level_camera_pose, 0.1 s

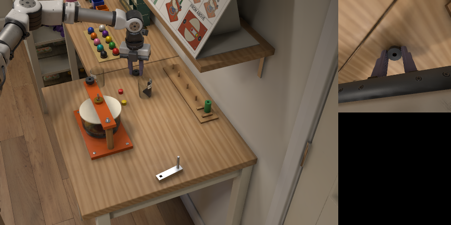R -114 1009 1356, 0 100 0, 99 0 -16, 29. Base. Camera 1028, 1 67 74, 100 -2 0
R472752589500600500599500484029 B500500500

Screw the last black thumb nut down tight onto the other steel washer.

R472752589500600500599500484000
